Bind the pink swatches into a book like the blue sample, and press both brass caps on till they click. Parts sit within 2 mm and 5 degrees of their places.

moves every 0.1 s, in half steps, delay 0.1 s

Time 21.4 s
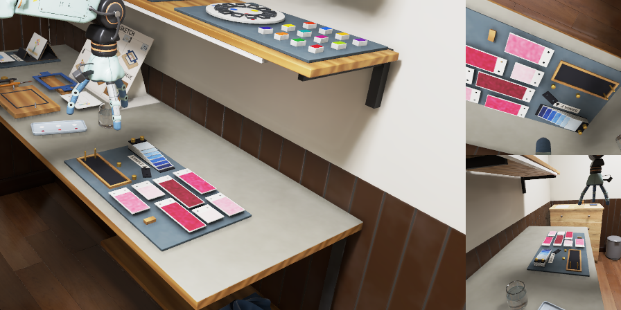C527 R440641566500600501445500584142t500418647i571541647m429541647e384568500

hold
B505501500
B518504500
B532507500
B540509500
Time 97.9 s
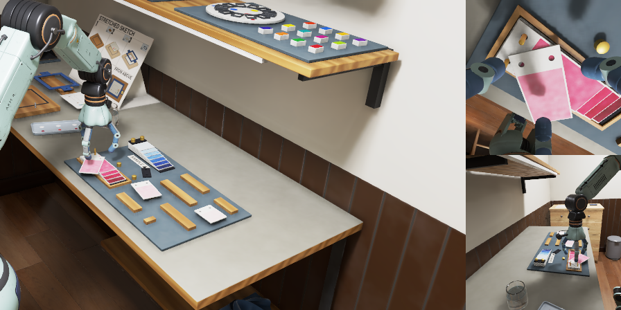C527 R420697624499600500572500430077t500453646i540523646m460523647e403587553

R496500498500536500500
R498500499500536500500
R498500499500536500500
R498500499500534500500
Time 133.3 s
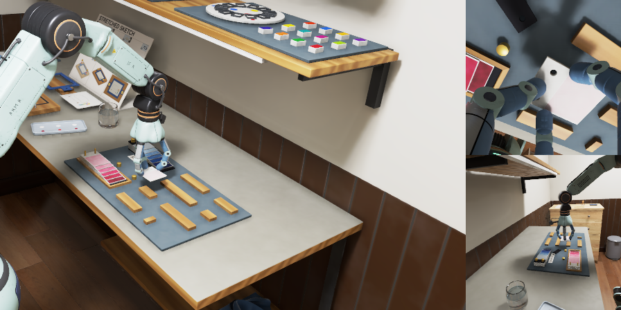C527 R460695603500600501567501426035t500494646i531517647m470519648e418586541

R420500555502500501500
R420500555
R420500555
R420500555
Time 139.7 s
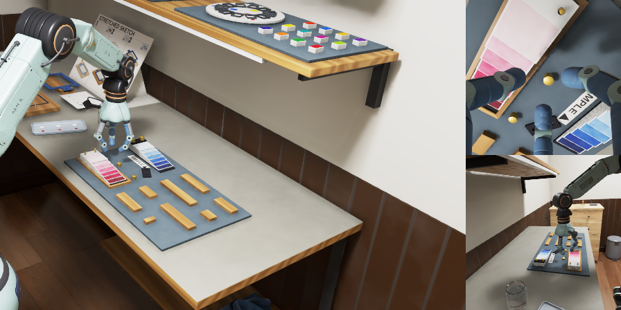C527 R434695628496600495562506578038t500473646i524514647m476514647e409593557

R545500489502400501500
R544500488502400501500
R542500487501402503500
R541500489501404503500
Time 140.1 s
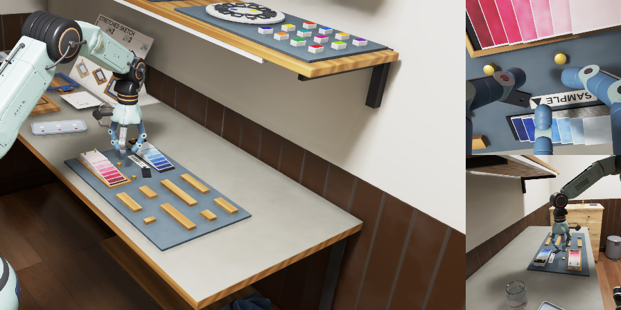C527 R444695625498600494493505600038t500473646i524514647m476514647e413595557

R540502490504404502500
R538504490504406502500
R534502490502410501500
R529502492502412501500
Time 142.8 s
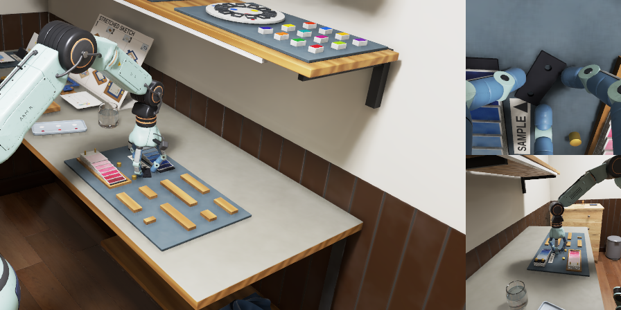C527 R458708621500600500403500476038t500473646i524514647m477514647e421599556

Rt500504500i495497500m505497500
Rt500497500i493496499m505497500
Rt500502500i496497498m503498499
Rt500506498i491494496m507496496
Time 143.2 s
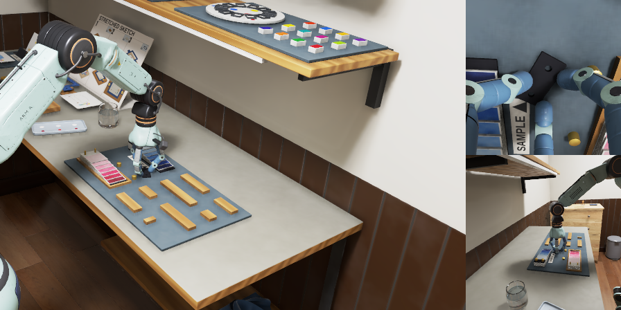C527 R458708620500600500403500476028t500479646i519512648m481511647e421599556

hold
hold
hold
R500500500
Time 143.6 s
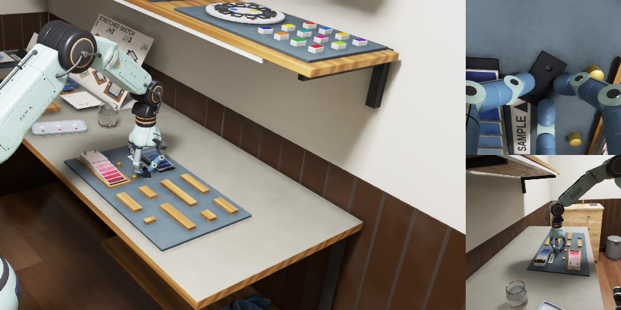C527 R458708620500600500403500476021t500482645i514512646m485512645e421599556

R500496500
R500486500
R500476500500502500500
R500468500500506500500
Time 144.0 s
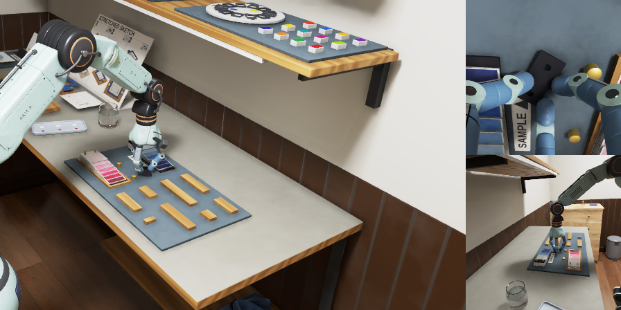C527 R458706620500600500403500476019t500481646i512511645m486511644e420599556

R500462500500512500500
R494458504500520500500
R483460507500528500500
R467474513498532499500
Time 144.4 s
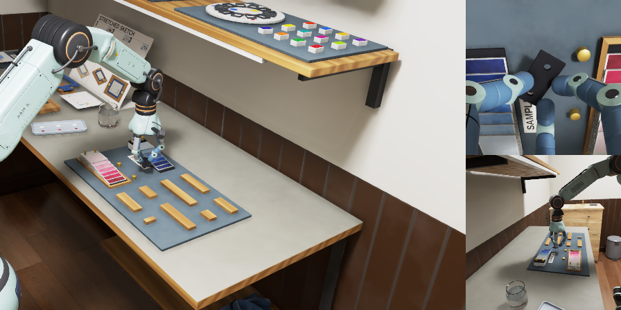C527 R457698621500600500401500488019t500481646i512510645m486511644e419596554

R453488519498532499500
R447498523500534500500
R447500523500534500500
R445500522499536502500
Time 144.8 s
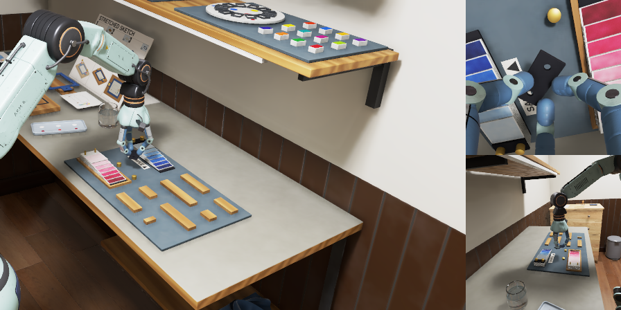C527 R447695625501600500401501513019t500481646i512510645m486511644e414593554

R445500522499536502500
R446502525500536500500
R447502523500536500500
R445500522500536500500
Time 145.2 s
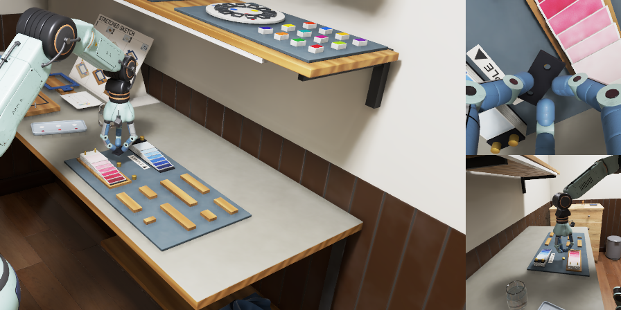C527 R435695630500600499408500539019t500481646i512510645m486511644e410593557

R448500521500534500500
R449500522500534500500
R452502521500532500500
R460504518500530500500
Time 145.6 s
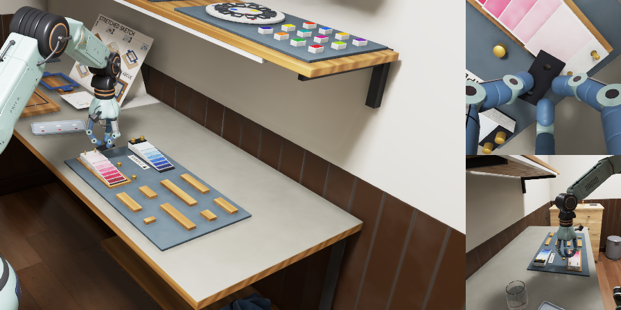C527 R424696635500600499421501562019t500481646i512510645m486511644e405594560

R468504516500528500500
R478504509500522500500
R487506505500514500500
R495506502
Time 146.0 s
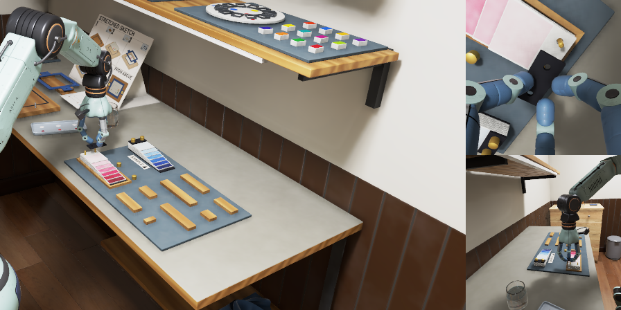C527 R418696638500600499434501575019t500481646i512510645m486511644e402595562

hold
hold
hold
R492500494495502497500
R485500490490502493500
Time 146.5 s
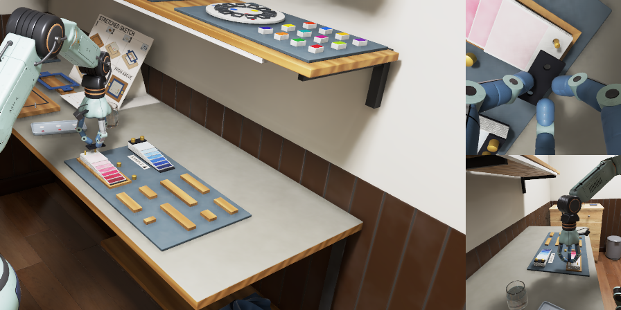C527 R417697638500600499435501576019t500481646i512510645m486511644e402595562

R481500489492502494500
R484500488
R491502491
hold
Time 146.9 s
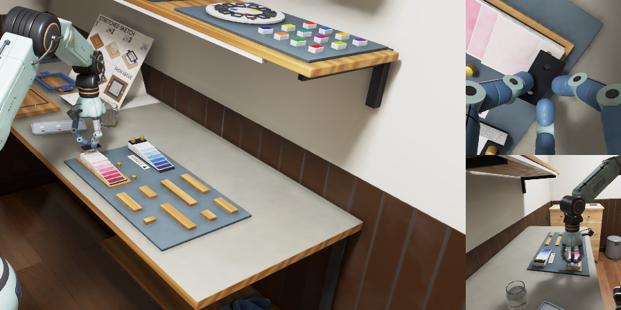C527 R414697635504600494436507577019t500481646i512510645m486511644e399595562

R500504500
R500504500
R500508500
R500508500
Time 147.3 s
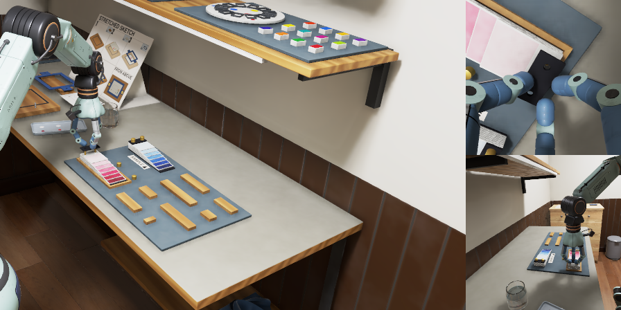C527 R414698635504600494436507577019t500481646i512510645m486511644e399595562

R500506500
hold
hold
hold
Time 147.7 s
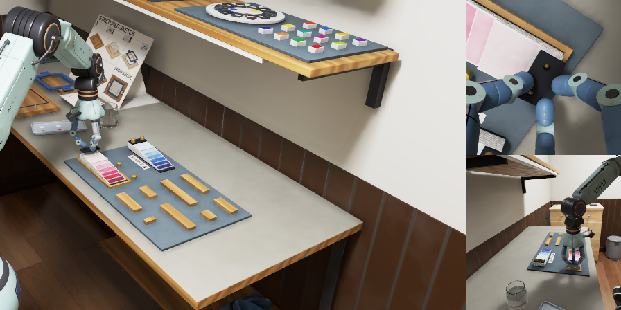C527 R414699635504600494436507577019t500481646i512510645m486511644e399595563

R501504498
R501508498
R501510498
R500510500
hold
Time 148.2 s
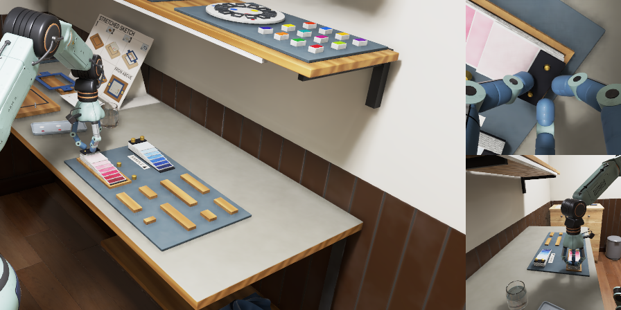C527 R414700634504600494436507577019t500481646i512510645m486511644e399595563

hold
hold
Rt500504499i500497499m500497500
Rt500498500i505500500m495500501
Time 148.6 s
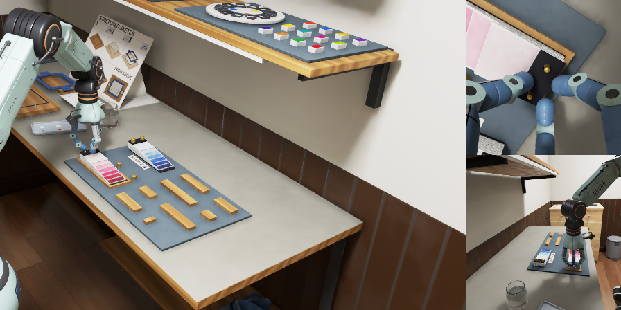C527 R414701634504600494436507577019t500481646i512510645m486511644e400596563

Rt500491500i511503501m490503502
Rt500489500i513505502m489505502
Rm491504501
hold
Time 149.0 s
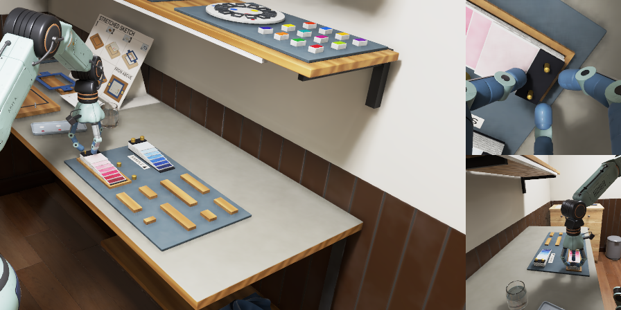C527 R414701634504600494436507577038t500472646i523513646m477514646e400596563

Rm498501500
hold
R500496500
R500488500
R500480500
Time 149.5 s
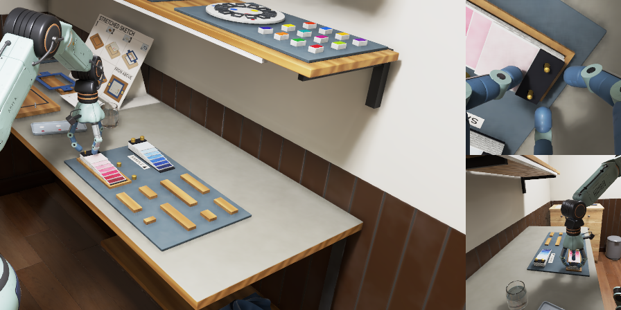C527 R414701634504600494436507577044t500470646i526515647m474515646e400596563

R500478500
R500484500
hold
hold
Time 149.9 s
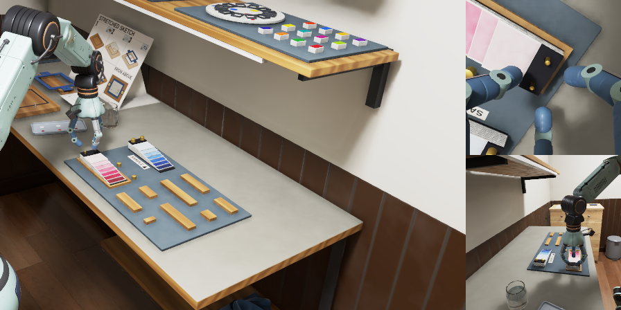C527 R414697634504600494436507577044t500470646i526515647m474515646e399594562

hold
R509500495500502500500t500511500i495497500m509495500
R520500494500506500500
R536502491502516501500t500505500m505497500
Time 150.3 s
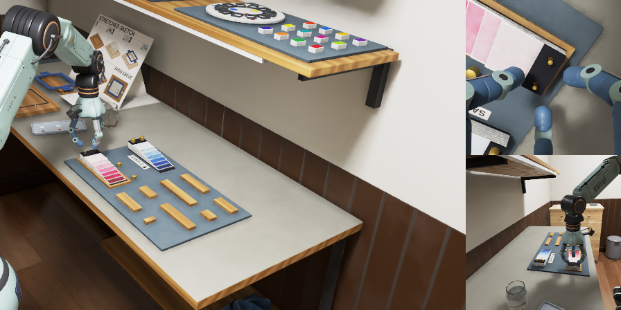C527 R414697634504600494437507577041t500472646i525515647m475514646e399594562

R547502485504528502500t500503500i495497500m504498500
R559502479505534503500t500499500i498498500m500500501
R566502478506534501500t500504499i496497498m504498498
R565502480504536500500t500501500i498498500m501499500
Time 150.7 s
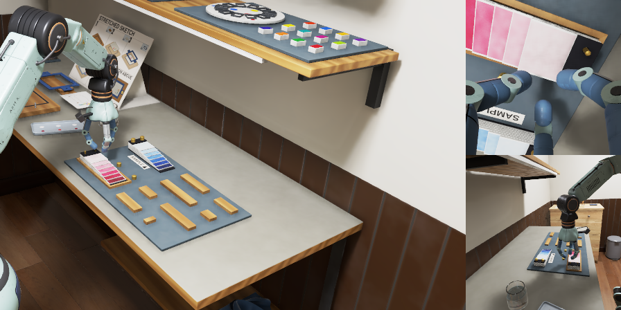C527 R426697631501600496454504589027t500479646i519511647m482511647e404593559

R555502482504536502500t500503499i495497498m505497498
R539502488504534502500t500506498i492495497m508495497
R526502492504528500500t500499500i500501500m499501500
R512500497503516499500t500498501
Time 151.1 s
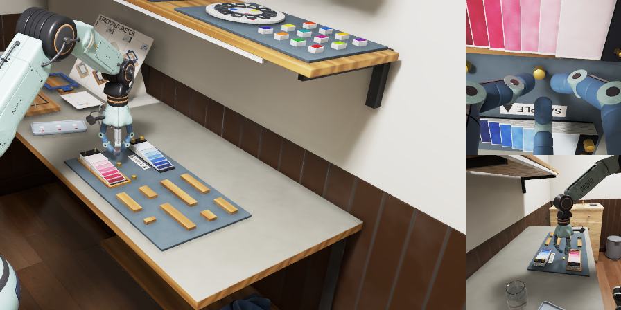C527 R436698628499600499478501598014t500484645i513507644m488507644e409593557

R503500499500506500500i504503502m495503502
R500500500
hold
R500502500
R499514502
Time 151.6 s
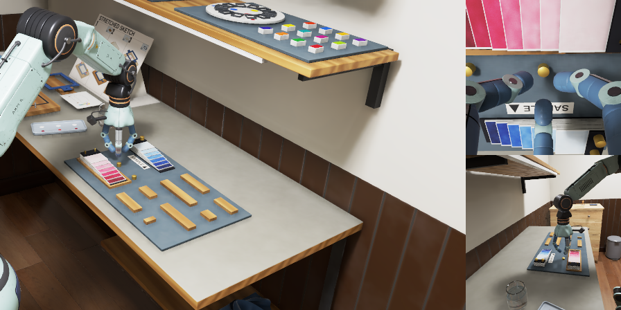C527 R437698627499600500483500599023t500481646i517510646m483510646e410593556

R501528503
R501540503
R500542500
R500534500
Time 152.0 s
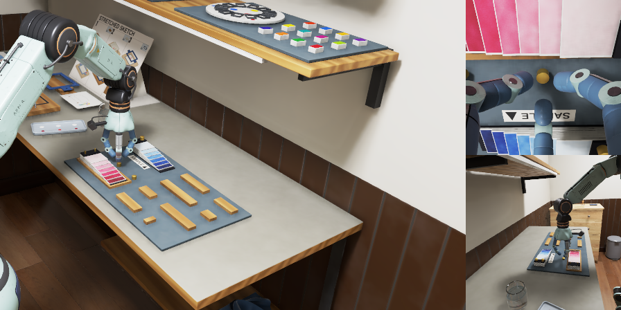C527 R438703628499600500483500599023t500481646i517510646m483510646e411595558

R500524500
R500512500
hold
hold
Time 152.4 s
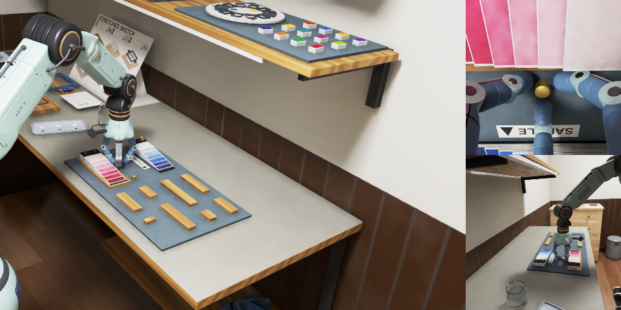C527 R437708628500600500483500599023t500481646i517510646m483510646e412597560

Rt500504500i497498500m503498500
hold
Rt500505500i496498500
Rt500506499i496498500m504498500
Rt500506499i496498500m503498500
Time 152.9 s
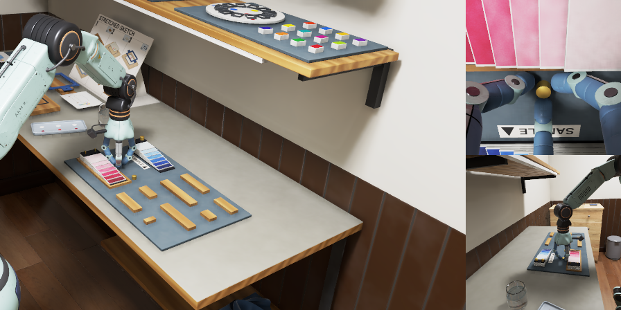C527 R438708627500600500483500599018t500482647i514508646m485508646e412597560

Rt500506499i496497500m504498500
Rt500502500i496497500m504498500
Rt500502499i496498498m504499498
Rt500506497i491496495m509496495
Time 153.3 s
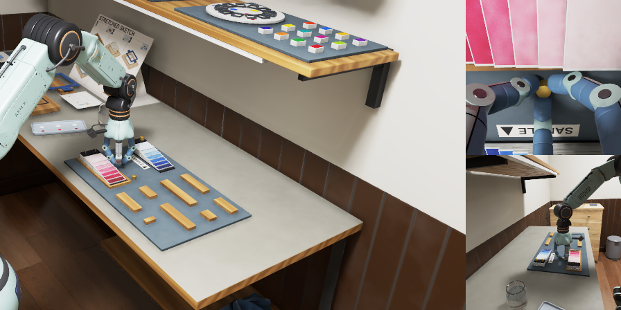C527 R437708628500600500483500599011t500487647i512507647m487507647e412597560

Rt500510494i487493491m513493491
Ri487493492
Rt500510495m512493493
hold
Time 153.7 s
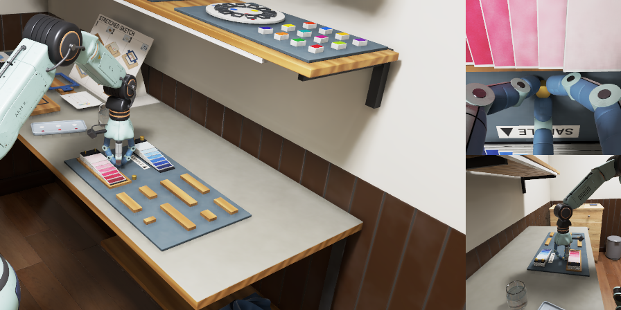C527 R437708628499600500483500599009t500488646i510506646m489506645e412597560

hold
R500484500
R500466500
R491448500
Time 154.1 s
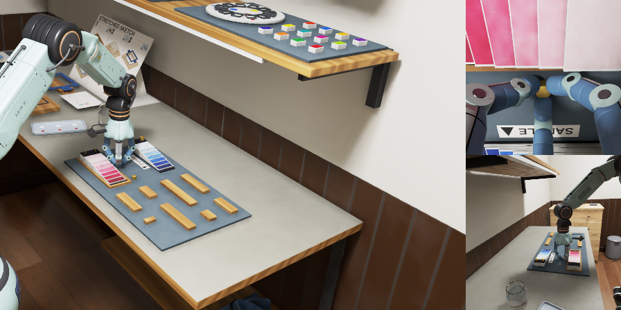C527 R437707628499600500483500599009t500488646i510506646m489506646e412597560

R479442503
R452460508
R426486511
R415500510
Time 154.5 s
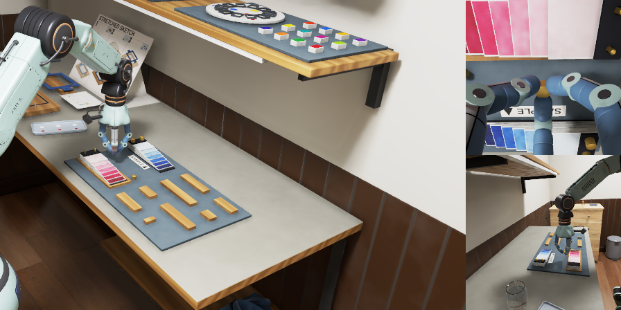C527 R432697628500600500483500599009t500488646i510506646m488506646e408592556

R418500509
R435502506500500500500
R455506505
R478506505500500500500
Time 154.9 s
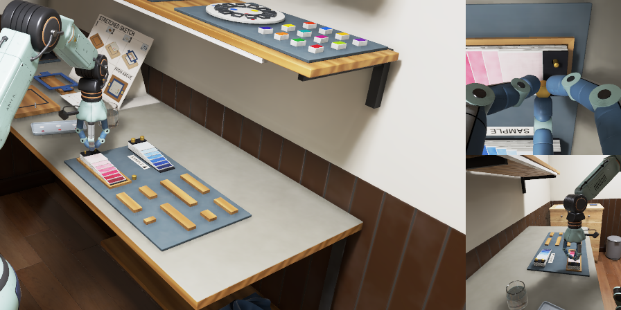C527 R415697630500600500483500599009t500488646i510506646m489506646e401590557

R492502503
hold
hold
R495500496
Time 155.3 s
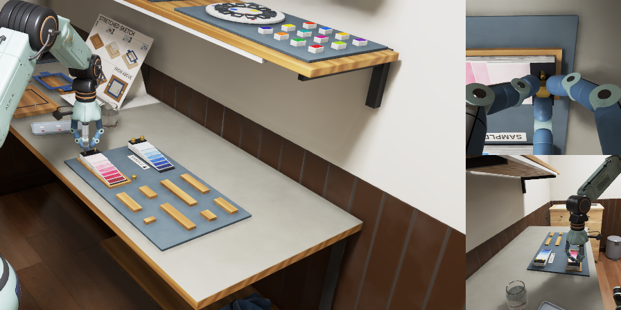C527 R412698631500600500483500599009t500488646i510506646m488506646e400590557

R490500493
R492500494
R496504498
R500510500
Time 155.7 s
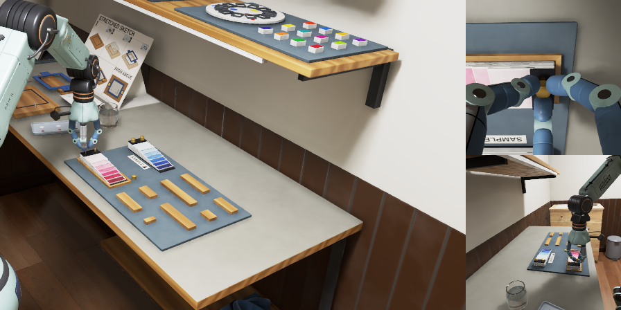C527 R411698630500600500483500599009t500488646i510506646m488506646e399589557

R502512501
R500510500
R500510500
hold
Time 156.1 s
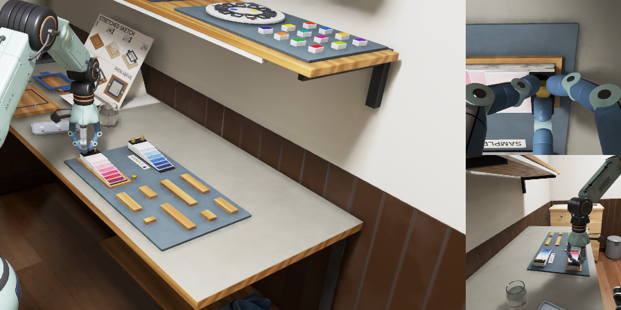C527 R411700630500600500483500599009t500488646i510506646m488506646e399590557

hold
Rm511492494
hold
Rt500507496i492495495m509494495
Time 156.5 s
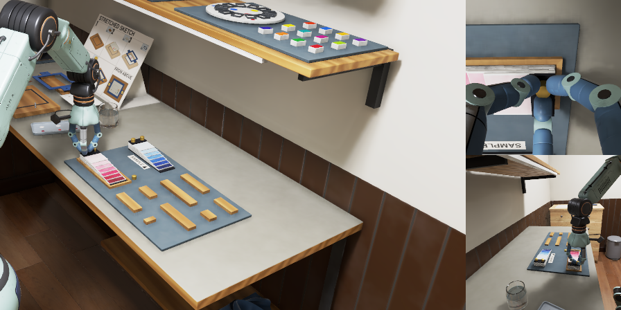C527 R411701630500600500483500599009t500488646i510506646m488506646e399590558

Rt500502499i497498499m503498499
Rt500499500i501500500m500501500
Rt500497500i503502500m498502500
Rt500496500i504502500m497503500
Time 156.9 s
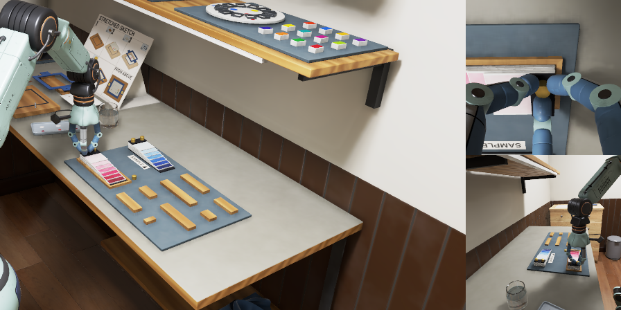C527 R411700630500600500483500599011t500486646i511507646m487507646e399590558

hold
Rt500497500i503502500
Rt500498500
R500498500i502501500m499501500
R501486498t500499500
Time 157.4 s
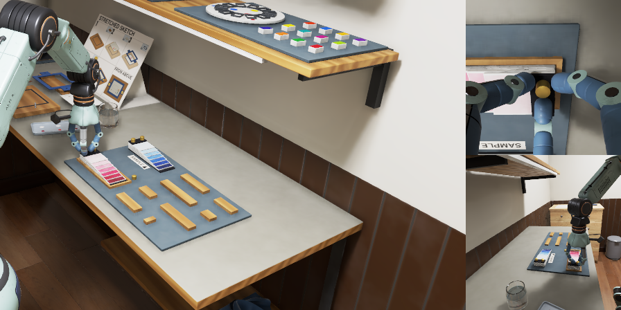C527 R411701630500600500483500599020t500482646i515509646m484509646e399590558

R509474495
R537478482
R567492466
R584500459
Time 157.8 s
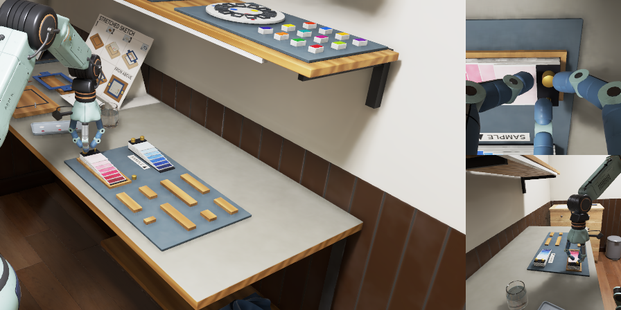C527 R414697628500600500483500599022t500481646i516509646m484510646e400588555

R590500457
R591500455
R590500457
R586500459
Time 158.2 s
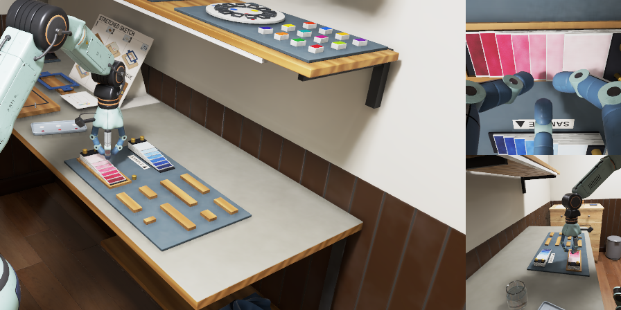C527 R431697620500600500483500599022t500481646i516509646m484510646e408587550

R579500460
R561500470
R540500482
R518500491
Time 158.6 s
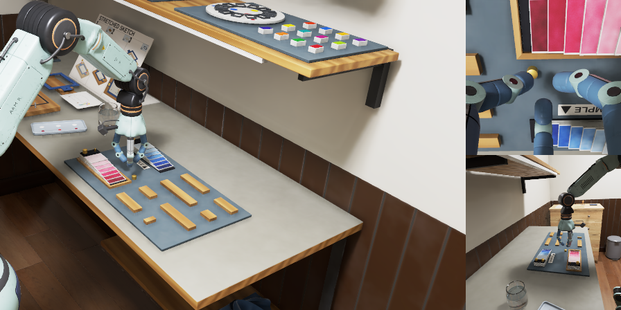C527 R450697611500600500483500598022t500481646i516509646m484510646e414587546

hold
R500500500500500500500
R500500500
hold
R500502500
R499518502
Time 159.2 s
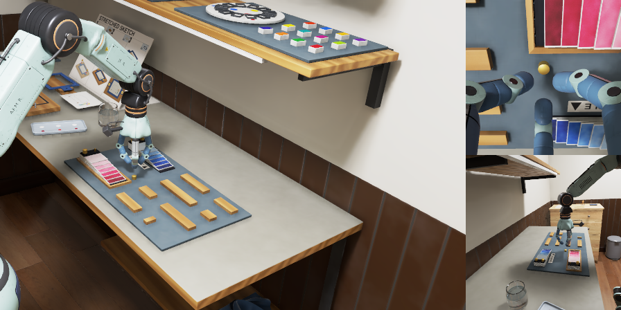C527 R452697610500600500483500598022t500481646i516509646m484510646e415587546

R499536502
R499542502
R500536500
R500528500
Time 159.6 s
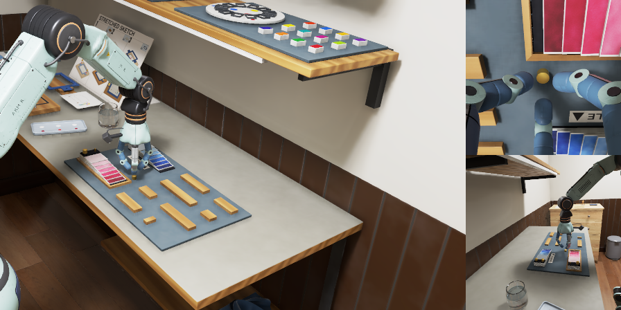C527 R452703610500600500483500598022t500481646i516509646m484510646e416590548

R500522500
R500516500
R500512500
hold
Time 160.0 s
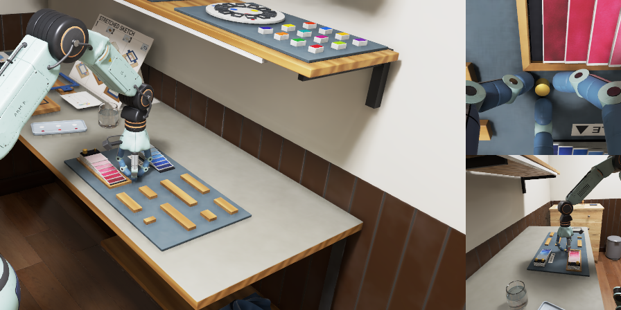C527 R452708610500600500483500599022t500481646i516509646m484510646e418592550

Ri501500501
Rt500499501m499500501
hold
Rt500504501i497498501m503498501
Rt500505500i496498500m504498500
Rt500506500m504497500
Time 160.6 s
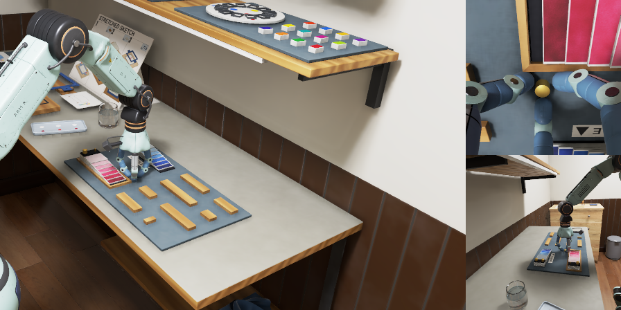C527 R452708610500600500483500599020t500482647i516509647m484509647e418592550

Rt500507499i495497499m505497499
Rt500507499i495497500m505497500
Rt500507499
Rt500504498i499499499m501500499
